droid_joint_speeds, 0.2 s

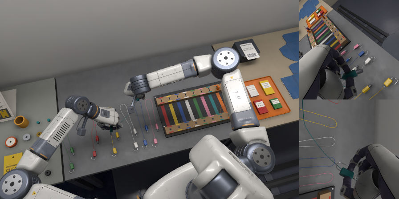R joints 99 18 -106 98 72 -72 36, 542 -27 968, -3 -44 -90, 73 60 -32, 4, tips 19 33 106, 20 60 108, 7 45 62, -10 43 56, -22 42 51. L joints 83 50 -88 103 119 -74 -63, 442 150 972, -8 5 -100, 37 93 1, 2, tips 17 -34 106, 19 -57 107, 7 -45 63, -10 -43 56, -22 -42 51. Torso joints 706. Base. Camera 62 144 1936, 41 -19 -89, -42 -91 0

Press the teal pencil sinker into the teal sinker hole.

[0.00, 0.00, 0.00, 0.01, 0.00, 0.00, 0.01, 0.99, 0.000, 0.000, 0.000, 0.000, 0.000, 0.000, 0.000, 0.000, 0.000, 0.000, 0.000, 0.000, 0.000, 0.000, 0.000, 0.01, 0.01, 0.01, 0.03, 0.00, 0.00, 0.03, 1.00, -0.001, 0.009, 0.005, -0.005, -0.012, 0.005, 0.000, 0.006, 0.005, 0.000, 0.000, 0.000, 0.003, 0.005, 0.005, 0.000, 0.000, 0.000, 0.00]
